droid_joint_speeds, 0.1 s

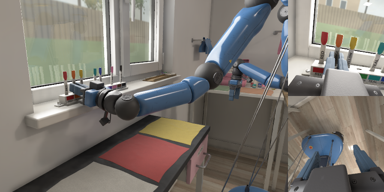R joints 10 -15 126 3 -111 -12, 332 -248 846, 1 5 -100, 6 -100 -5, 87. L joints 73 34 49 107 -59 -106, 449 799 1032, 94 28 18, 29 -96 -1, 11. Torso joints 686. Base. Camera -218 1093 1163, 71 -66 -23, -68 -73 0

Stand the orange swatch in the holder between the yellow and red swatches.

[0.01, 0.00, 0.00, 0.00, 0.00, -0.01, 0.07, 0.01, -0.07, 0.18, -0.11, 0.04, 0.18, 0.75, 0.000, 0.000, 0.000, 0.00]
